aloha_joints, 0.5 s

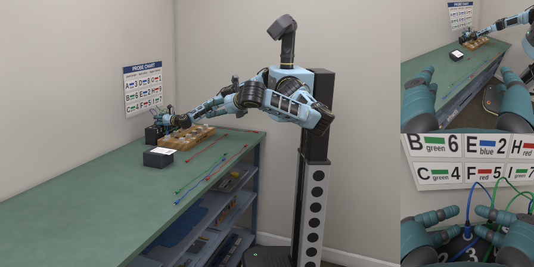R joints 61 34 -89 51 -25 -57 -150, 728 -426 138, 82 -57 -5, -57 -82 1, 21, tips 19 -19 109, 19 19 109, -19 19 109, -19 -19 109. L joints 139 106 -111 82 -37 103 -160, 362 461 392, 31 -86 -40, -94 -34 0, 112, tips 19 66 131, 19 -66 131, -19 -66 131, -19 66 131. Torso joints 773. Base. Camera 443 1759 685, 1 -96 -28, -100 -1 0
[2.422, 1.847, -1.942, 1.432, -0.649, 1.804, -2.794, 1.00, 0.019, 0.066, 0.131, 0.019, -0.066, 0.131, -0.019, -0.066, 0.131, -0.019, 0.066, 0.131, 1.057, 0.586, -1.548, 0.889, -0.442, -1.002, -2.613, 0.19, 0.019, -0.019, 0.109, 0.019, 0.019, 0.109, -0.019, 0.019, 0.109, -0.019, -0.019, 0.109, 0.773, 0.000, 0.000, 0.000]

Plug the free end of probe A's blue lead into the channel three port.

[2.422, 1.847, -1.942, 1.432, -0.649, 1.805, -2.793, 1.00, 0.019, 0.066, 0.131, 0.019, -0.066, 0.131, -0.019, -0.066, 0.131, -0.019, 0.066, 0.131, 1.064, 0.783, -1.515, 1.362, -0.360, -1.243, -2.765, 0.19, 0.019, -0.018, 0.109, 0.019, 0.019, 0.109, -0.019, 0.019, 0.109, -0.019, -0.019, 0.109, 0.773, 0.000, 0.000, 0.000]
